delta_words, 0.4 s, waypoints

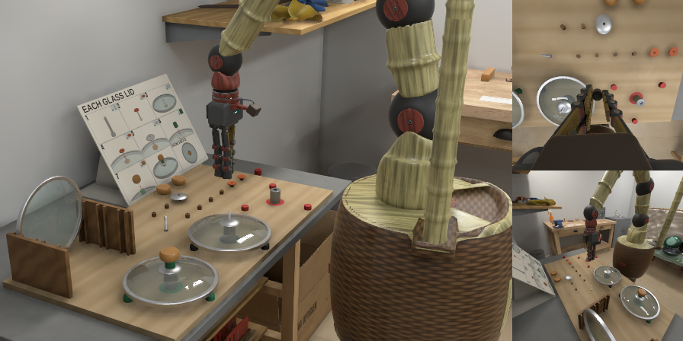R -70 624 1601, 0 100 1, 46 -1 89, 19. Base. Camera 772, 0 37 93, 100 -1 0

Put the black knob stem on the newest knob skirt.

R right 10 down 9 near 115 tipnear 1 close 8 B500500500
